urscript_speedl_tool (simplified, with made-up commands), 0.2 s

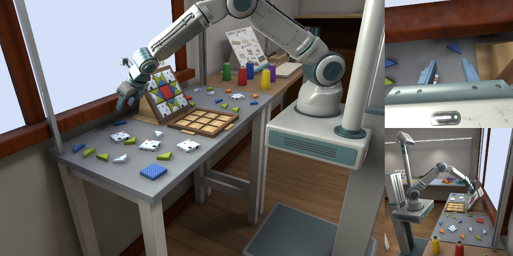R -275 355 1021, -51 80 33, 55 0 83, 52. Base. Camera 1300, -2 41 91, 100 4 0

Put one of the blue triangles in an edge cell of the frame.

speedl(in_tool([-0.031, 0.037, 0.174, 0.01, 0.10, -0.02]), a=5)
rq_move(136)
set_base([0.000, 0.000, 0.00])
